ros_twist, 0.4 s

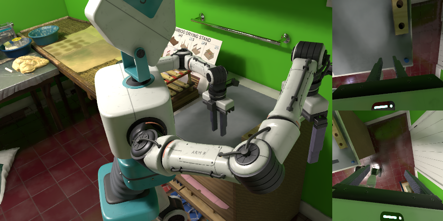R 439 -301 319, 0 0 -100, 0 -100 0, 128. L 362 98 94, 0 1 -100, 39 -92 -1, 38. Base. Camera 1 -882 923, 13 82 -56, 96 -24 -13

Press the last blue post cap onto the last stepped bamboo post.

right_twist: {linear: {x: 0.000, y: 0.000, z: 0.000}, angular: {x: 0.00, y: 0.00, z: 0.00}}
right_gripper: {position: 0.128}
left_twist: {linear: {x: -0.007, y: -0.193, z: -0.069}, angular: {x: -0.01, y: -0.01, z: -0.02}}
left_gripper: {position: 0.038}
cmd_vel: {linear: {x: 0.000, y: 0.000}, angular: {z: 0.000}}
